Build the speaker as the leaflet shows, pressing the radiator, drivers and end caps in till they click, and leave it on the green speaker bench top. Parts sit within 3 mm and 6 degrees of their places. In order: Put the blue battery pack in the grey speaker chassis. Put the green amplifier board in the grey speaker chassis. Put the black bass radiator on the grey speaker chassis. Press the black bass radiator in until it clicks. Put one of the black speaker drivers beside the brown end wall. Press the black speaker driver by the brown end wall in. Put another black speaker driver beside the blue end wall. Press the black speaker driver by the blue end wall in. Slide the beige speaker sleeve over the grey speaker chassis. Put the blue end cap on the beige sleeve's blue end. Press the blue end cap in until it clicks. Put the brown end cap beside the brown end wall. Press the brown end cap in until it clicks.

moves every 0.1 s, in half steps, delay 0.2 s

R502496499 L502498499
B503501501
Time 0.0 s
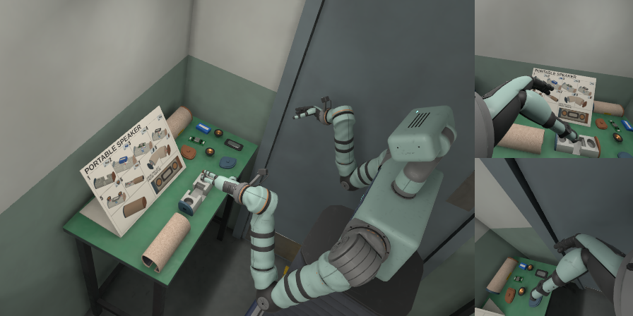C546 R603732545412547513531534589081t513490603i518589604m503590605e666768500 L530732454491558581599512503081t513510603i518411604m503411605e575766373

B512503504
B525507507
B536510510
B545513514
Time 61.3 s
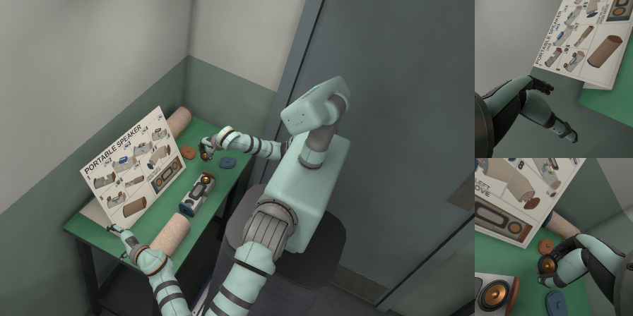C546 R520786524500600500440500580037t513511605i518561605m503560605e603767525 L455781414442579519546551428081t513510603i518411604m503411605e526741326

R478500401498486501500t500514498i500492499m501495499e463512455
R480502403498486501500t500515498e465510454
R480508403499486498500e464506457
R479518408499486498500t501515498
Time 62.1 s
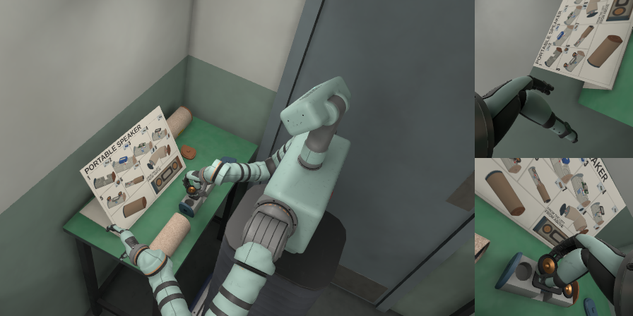C546 R510791482500600501425500566037t512512604i518562606m504561606e588772505 L455781414442579519546551428081t513510603i518411604m503411605e526741326

hold
Rt501512498i499492498
R503498503t501510499i499494499m500495499
hold
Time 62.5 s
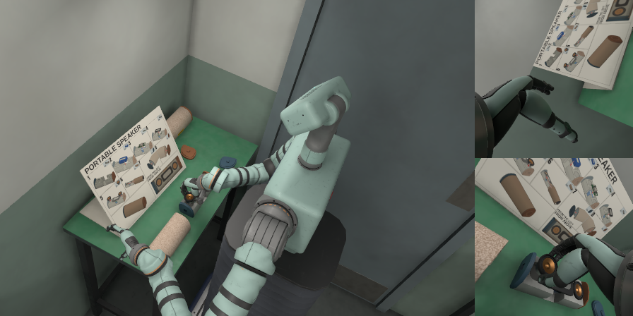C546 R509794479500600500424500565037t512512604i518562606m504561606e586772504 L455781414442579519546551428081t513510603i518411604m503411605e526741326

R504506502499498498500i500494499
R507514502e501496517
R505516503e501496517
R504516502
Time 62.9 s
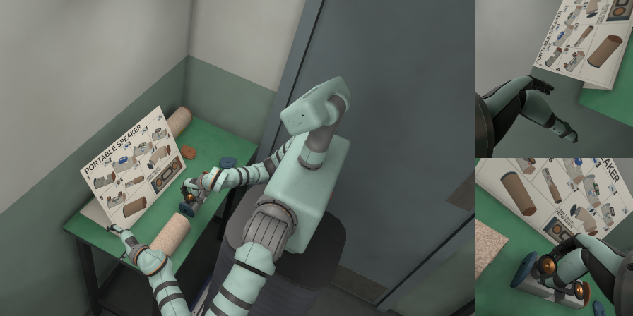C546 R509796479501600500423501564037t513511604i518562606m503560606e586772505 L455781414442579519546552428081t513510603i518411604m503411605e526741326

R503518500
R503518500
R503512500
R503508500t500508499i500495499m500497499
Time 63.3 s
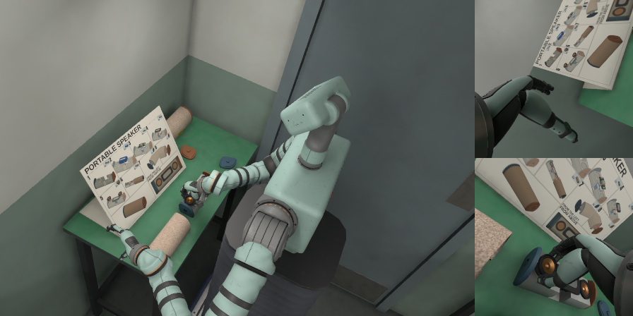C546 R510800479501600500423501564037t513511604i518562606m503560606e587771507 L455781414442579519546551428081t513510603i518411604m503411605e526741326

Rt500503500i500498500m500499500
Rt500499500i500501500m500501500
Rt500499500i500502500m500502500
Rt500498500i500502500m500503500
R501500502t500498500i500503500m500503500
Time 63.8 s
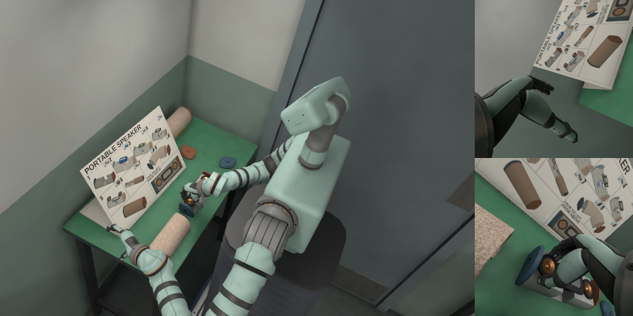C546 R510802479501600500423501564040t513509605i518563606m503561606e587771508 L455781414442579519546552428081t513510603i518411604m503411605e526741326

Rt500495500i500508500m500508500
Rt500496500i500511500m500512500
Rt500499500i499510500m500512500
Rt500501500i499503500m501510500
Rt500502500i500499500
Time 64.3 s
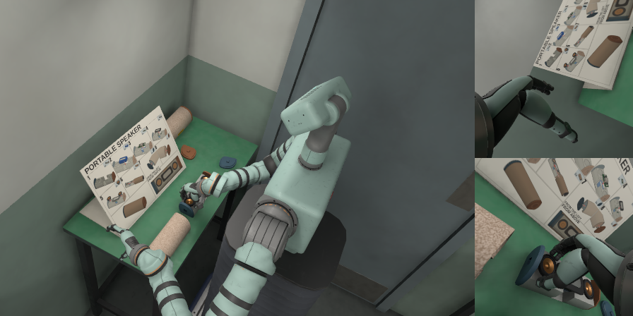C546 R510802479501600500423501564050t513506605i518569606m503567605e587771508 L455781414442579519546552428081t513510603i518411604m503411605e526741326

Rm501500500
Ri500498500m500496500
Rm499495500
hold
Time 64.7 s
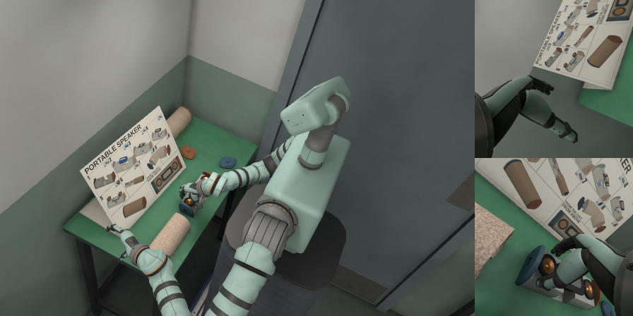C546 R510802479501600500423501564055t513507605i518572606m504576605e587771508 L455781414442579519546551428081t513510603i518411604m503411605e526741326

R503494500
R503484497m500499500
R505476496500500503500
R505482496
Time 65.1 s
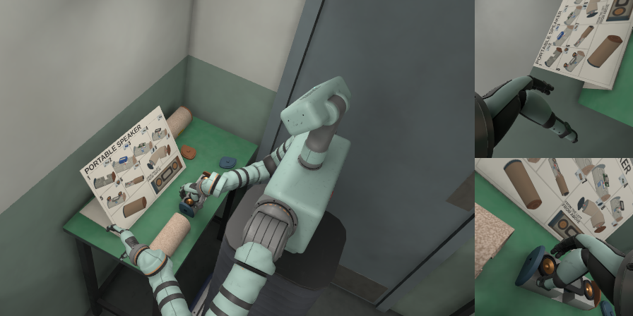C546 R510802479501600500423501564052t513507605i518571606m503572605e587771508 L455781414442579519546552428081t513510603i518411604m503411605e526741326

hold
hold
Rt500502500i500498500m500497500
Rt500508500i500493500m500492500
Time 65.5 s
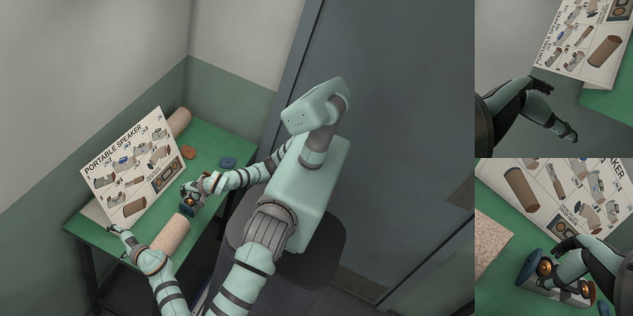C546 R510799478500600500423500564051t513507605i518571606m503571605e587771507 L455781414442579519546552428081t513510603i518411604m503411605e526741326

Rt500512500i500489500m500488500
Rt500511500i500488500m500488500
Rt500511500m500495500
Rt500503500i500494500m500495500
Rt500504500
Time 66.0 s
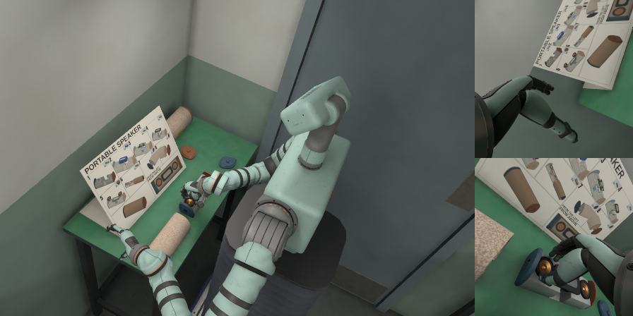C546 R510799478500600500423500564031t513517605i518561606m503560605e587771507 L455781414442579519546551428081t513510603i518411604m503411605e526741326

Rt500505499i500495499
Rt502521493i500485495m500493497
Rt500504499i500497499m500498499
Rt500496501i500504501m500501500
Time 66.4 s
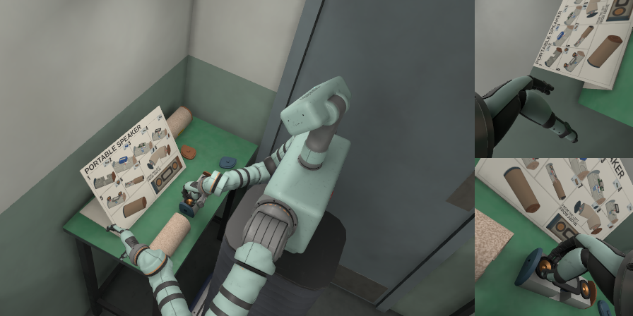C546 R510799478500600500423500564020t513523605i517555605m503556605e587771507 L455781414442579519546551428081t513510603i518411604m503411605e526741326

R503500500t499490503
hold
hold
hold
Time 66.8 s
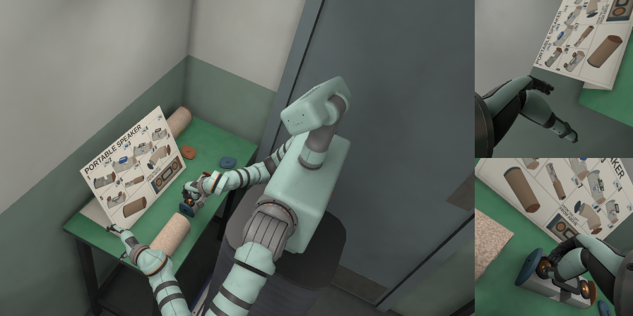C546 R510799478500600500423500564015t513526604i518553605m503554605e587771507 L455781414442579519546551428081t513510603i518411604m503411605e526741326

hold
R501498502
R501500502
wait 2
R503498500
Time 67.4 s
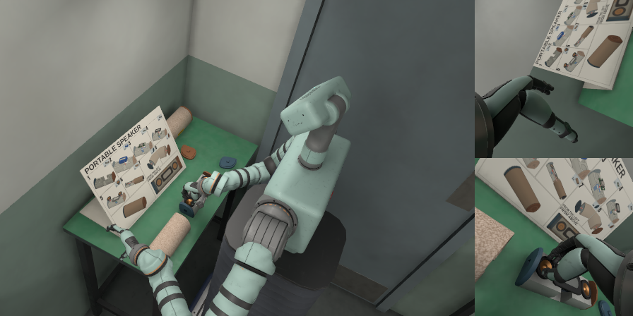C546 R510800478500600500423500564018t513524604i518554605m503555605e587771507 L455781414442579519546551428081t513510603i518411604m503411605e526741326

R503504500
R503508500
R504510502
R504516502
R503520503
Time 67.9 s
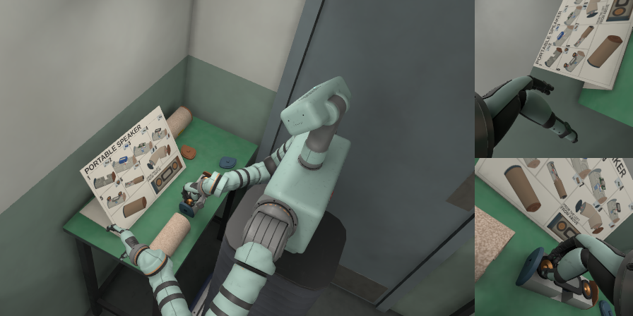C546 R510800478500600500423500564018t513524604i518554605m503555605e587771507 L455781414442579519546552428081t513510603i518411604m503411605e526741326

R501524502e497498513
R501526502
R503524503t500501500
R503516503t501509498i500493499m500497500
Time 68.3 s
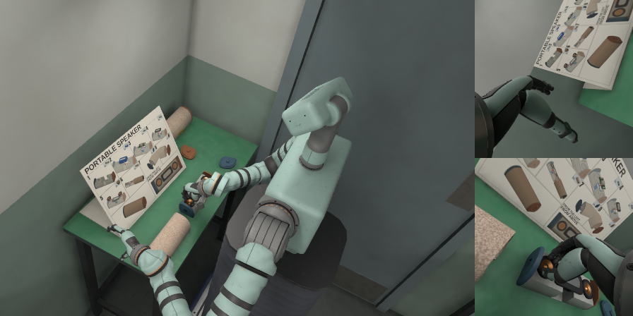C546 R510800478499600499423499564018t512525604i517555605m503555605e587771508 L456780414441579519546552428081t513510603i518411604m503411605e526741326

R501506504t501513496i500491497m500496499
R500496503t501509497i500493498m500498499
R503486500t500496501i500501500m500502500
R506484501t499488503i500508502m500505501
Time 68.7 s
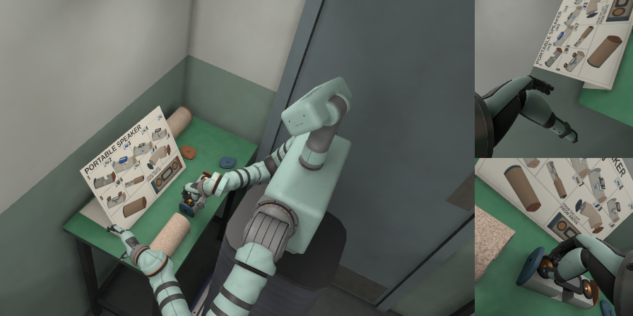C546 R510801478499600500423500564009t513531603i518552604m503553604e587771508 L455781414442579519546552428081t513510603i518411604m503411605e526742326

Rt499488503i500508502
R503496500m500503501
hold
hold
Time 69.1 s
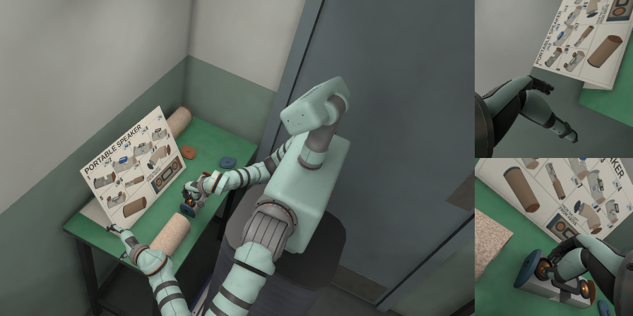C546 R510799478500600500423500564018t513525604i518555605m503556605e587771507 L455781414442579519546552428081t513510603i518411604m503411605e526741326

hold
hold
hold
hold
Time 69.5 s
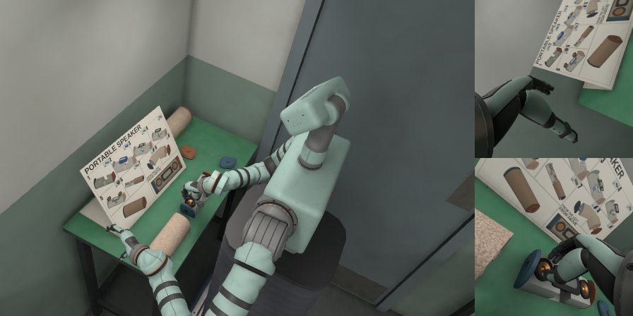C546 R510799478500600500423500564023t512522604i518557605m503557605e587771507 L455781414442579519546551428081t513510603i518411604m503411605e526741326

R501484502
R501470502t500497500i500503500m500503500
R503468503t500492500i500508500m500508500
R504472502t500487500i500513500m500513500e496500495
R503482500t500483500i500516500m500516500
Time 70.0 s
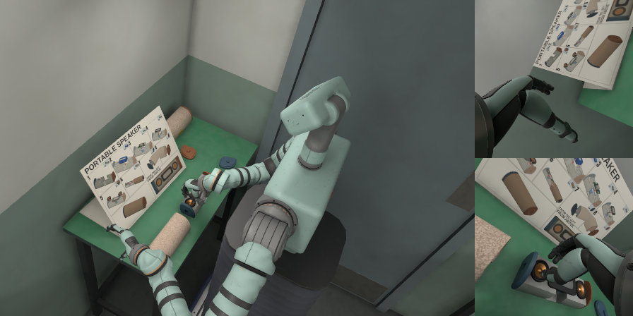C546 R510795478500600500423500564026t512520604i518558605m503559605e587772506 L455781414442579519546552428081t513510603i518411604m503411605e526741326

Rt500482500i500518500m500518500
Rt500481499i500518499m500518500
hold
hold
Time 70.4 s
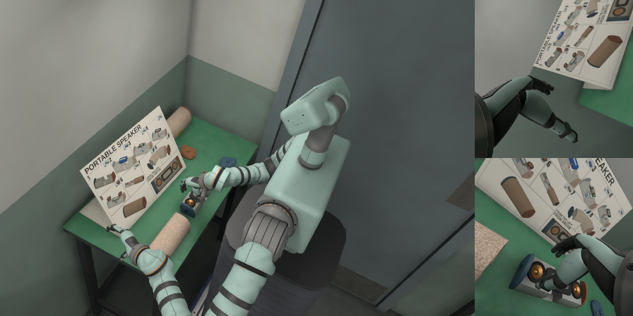C546 R510792478500600500423500564064t512501605i518578606m503578606e586772505 L455781414442579519546551428081t513510603i518411604m503411605e526741326

hold
hold
R504502507493496498500
R508506522475492495500
R512500534452488495500
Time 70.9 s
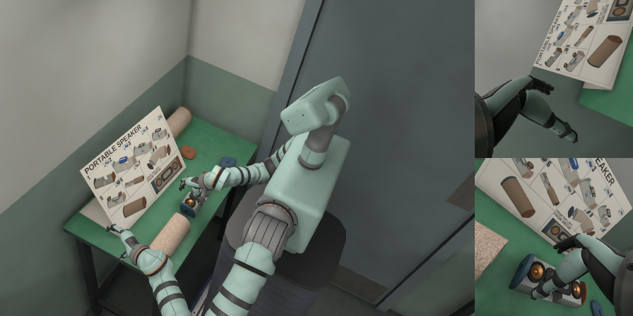C546 R510792478500600500423500564081t512491604i518587605m503587605e586772505 L455781414442579519546552428081t513510603i518411604m503411605e526741326

R516476544436484501500
R516444544435482509500e550474589
R515428537446484516500e544470578
R512438524463490515500e532478551
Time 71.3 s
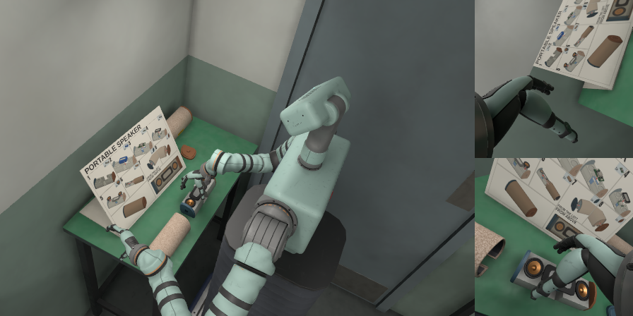C546 R512791484503595468418521553081t512491604i518587605m503587605e593770517 L455781414442579519546552428081t513510603i518411604m503411605e526741326

R506464511484496508500e516488523
Re505496506
hold
hold
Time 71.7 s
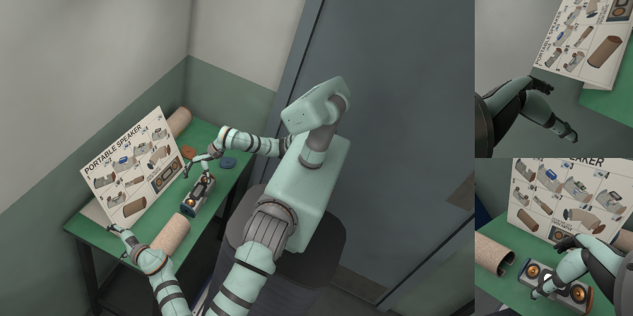C546 R514779489499582443412526539081t512491604i518587605m503587605e600765529 L455781414442579519546551428081t513510603i518411604m503411605e526741326

R504520499 L518500509507498484500
R504542499498500501500 L534504516516494466500
R503554500 L545508520520490455500
R503560500 L553512524522488445500
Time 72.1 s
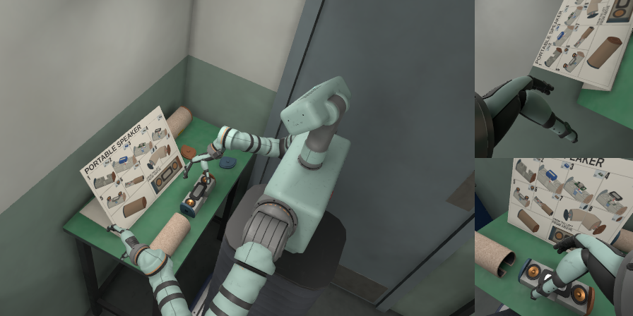C546 R514781488499582443412526540081t512491604i518587605m503587605e601765528 L457781415446581521549551429081t513510603i518411604m503411605e525741326

R502554499 L556514527522488438500
R502538499 L554514528522488438500
R503518500 L554516525519488438500
R503504500 L554516525516488438500
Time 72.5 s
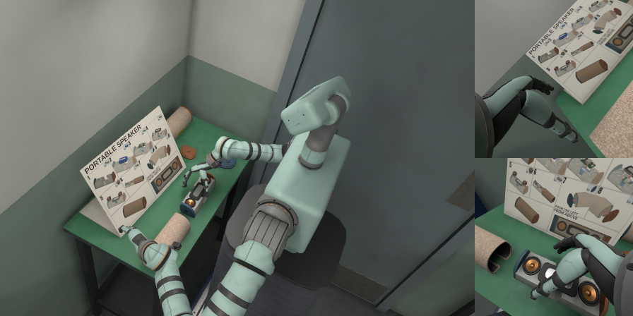C546 R514794488499582442412526539081t512491604i518587605m503587605e606768524 L469785421479592532573537442081t513510603i518411604m503411605e522739326

L553516526513488437500
L552516525510490440500
L542514520506492451500
L531508516506494464500e478492511
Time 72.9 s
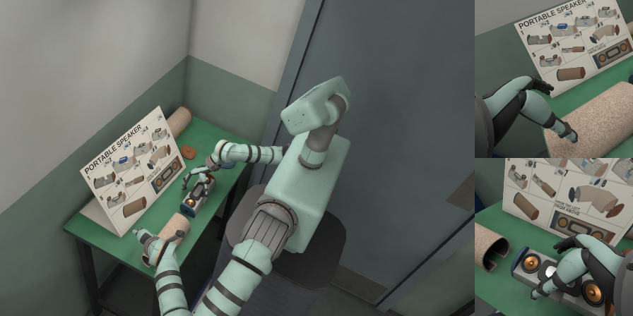C546 R514797488498582442412526539081t512491604i518587605m503587605e606768523 L482789427519588544588504453081t513510603i518411604m503411605e517737328

L519502510503498479500
hold
hold
hold
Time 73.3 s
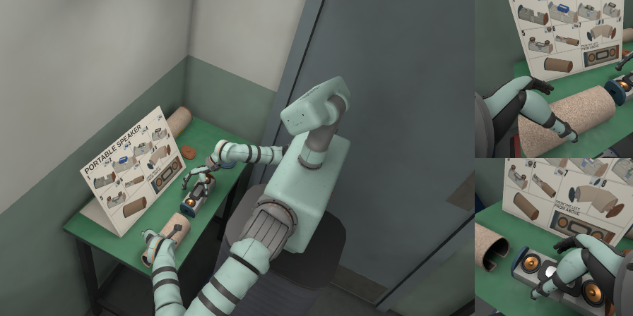C546 R514797488498582442412526539081t512491604i518587605m503587605e606768523 L489791431541577548588481456081t513510603i518411604m503411605e513736330

R503498500
L503500500
L508518506
L514536514501500502500
L517542517
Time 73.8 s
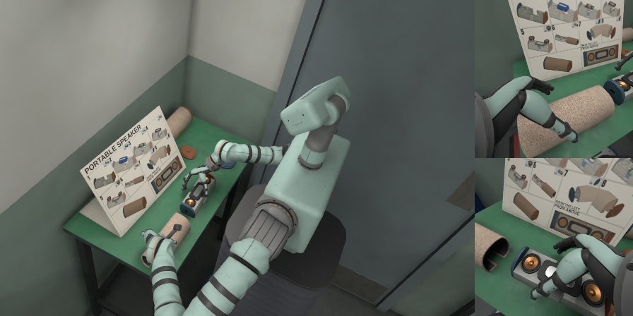C546 R514797488498582442412526539081t512491604i518587605m503587605e606768523 L489792431541577548588481456081t513510603i518411604m503410605e513736330

L516540516t500498501i500502501m500503500
L513530513t500492501i500508501m500508500
L509520508t500489501i500511501m500512500
L505508503t500493500i500511500m500511500
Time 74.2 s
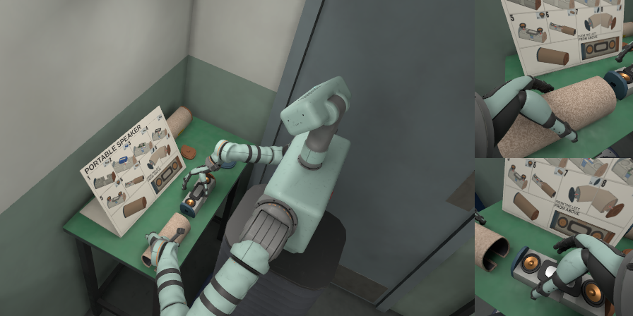C546 R514797488498582442412526539081t512491604i518587605m503587605e606768523 L492802434541577549588481456081t513509604i518412605m503412605e516744334

Lt500496500i500504500m500505500
Lt500499500i500499500m499500500
Lt500488501i500504501m500502500
Lt501477500i500513501m500506500
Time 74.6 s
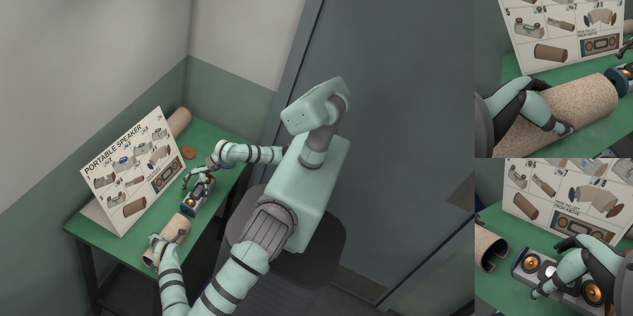C546 R514797488498582442412526539081t512491604i518587605m503587605e606768523 L493804435541577549588481456066t513501604i518423605m503422605e517746335

Lt501471498i499519499m501510499
Li499518499
Lt501472497i499519499m500511499
Li500518499
hold
L502498499
hold
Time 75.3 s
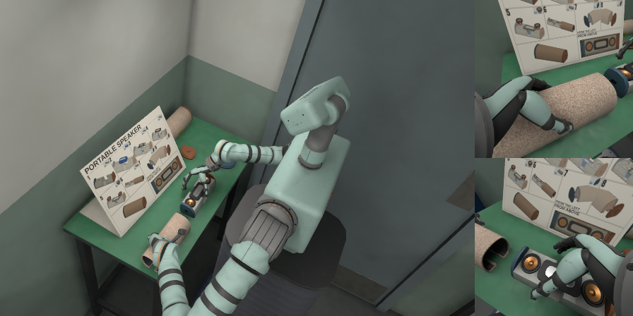C546 R514797488498582442412526539081t512491604i518587605m503587605e606768523 L493804435541577549588481456062t513498605i518424606m503422605e517746335

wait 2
L507486515498496501500
L513476531498494501500
L515484540500494500500
L513498541
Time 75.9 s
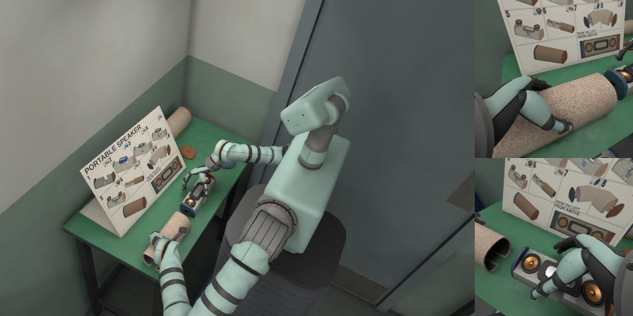C546 R514797488498582442412526539081t512491604i518587605m503587605e606768523 L493802437540578549589481458062t513498605i518424606m503422605e518747336

L509502526501498502500
hold
hold
hold
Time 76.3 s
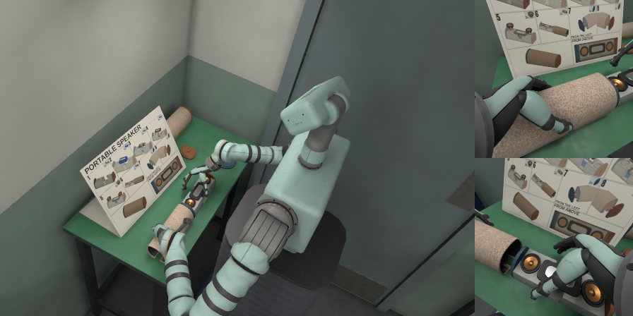C546 R514797488498582442412526539081t512491604i518587605m503587605e606768523 L495802444538577550590482460062t513498605i518424606m503422605e519753341

hold
R502514493500498500500 L503500503499500498500
R501532486 L504504505500500497500
R503536485 L503504503
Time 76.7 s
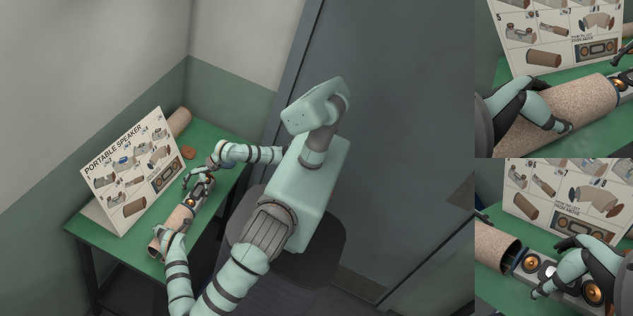C546 R514797488498582442412526539081t512491604i518587605m503587605e606768523 L495802444538577550590481460062t513498605i518424606m503422605e520754341

R501530486t500506501i500495501m500498500 L503502500
R501522489t500512501i500489501m500492500 L503500500
R504516492t500514501i500486501m500488500
R503508495t500511500i500489500m500488500
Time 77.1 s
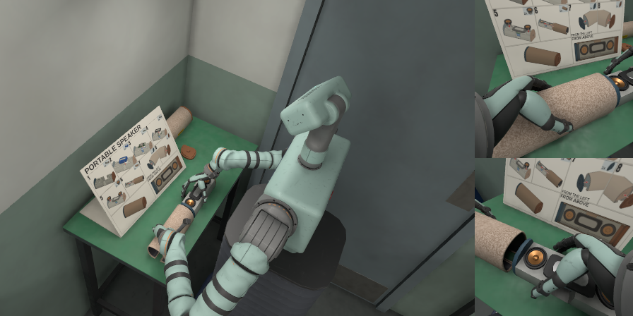C546 R514805485499582442411526538079t512494604i518585605m503586605e607770520 L496804444539577550590481460062t513498605i518424606m503422605e520754342

Rt500502500i500499500m500499500
Rt501509500i500496500m501500500
Rt501520499i500489500m500498500
Rt501527497i499484499m500493499
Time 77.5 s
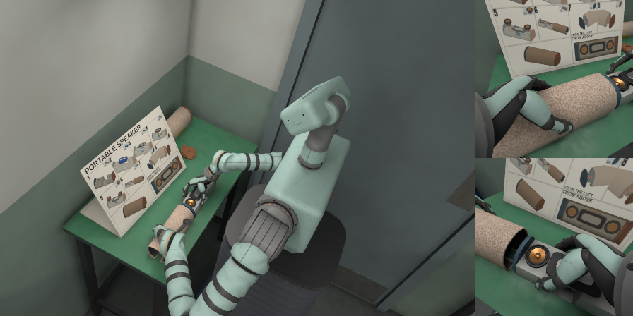C546 R514807484499582442411526539060t512503605i518575606m503576606e607770519 L496804444539577550590481460062t513498605i518424606m503422605e520754342

Rt501524497
Rt501527495i499479498m500491499
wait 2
R501494502498500501500
R503492503496500501500
R503490503494500502500
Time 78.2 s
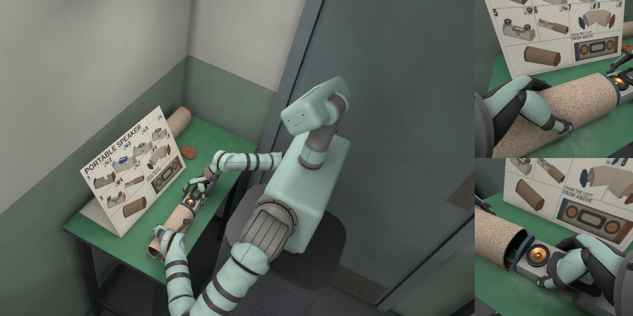C546 R514807484499582442411526539055t513507605i517574606m503574605e607770519 L496804444539577550590481460062t513498605i518424606m503422605e520754342

R504488502495500504500t502524496i500481498m501493499
R503490500497500503500t502523497i500482499
Rt501520498i500486499m500494499
Rt501517498i500487499m500495499 Lt503472497i498518499m501511499
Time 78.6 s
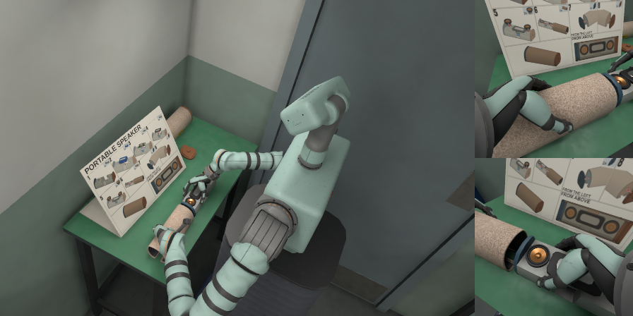C546 R514806484498580440411526538055t512507605i517574605m503574605e608770520 L496804445539577550590481460062t513498605i518424606m503422605e520754342

Rt501518498
Rt502520498i499485499
R503494500
L503496503500498500500
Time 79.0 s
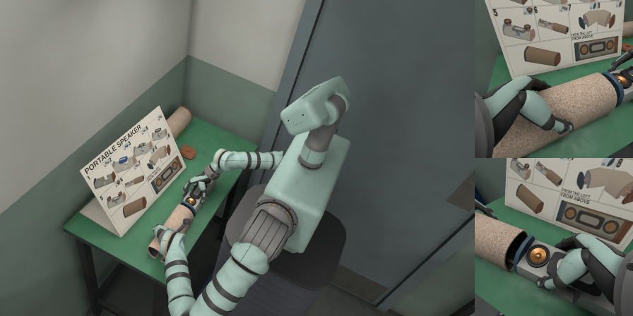C546 R514806484497579439411526538055t512507604i518574605m503575605e608770520 L496804445539577550590481460062t513498605i517424606m503423605e520754342

Rt502521497i500484499m500494499 L506496508
Rt502522497i500483499 L507496512500498500500t500472497i500518499m501510499
Rt502523497m501493499 L509496514
Rt502522497 L509496514
